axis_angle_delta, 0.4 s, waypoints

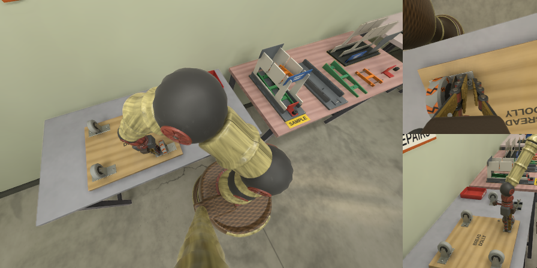R 338 358 51, 2 -7 -100, 10 99 -7, 12. Camera 33 178 799, 41 -13 -91, -29 -96 0

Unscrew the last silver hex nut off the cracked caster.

position: 0.1 0.0 0.1; rotation: -0.04 0.09 1.00 31.2; gripper: 2.7
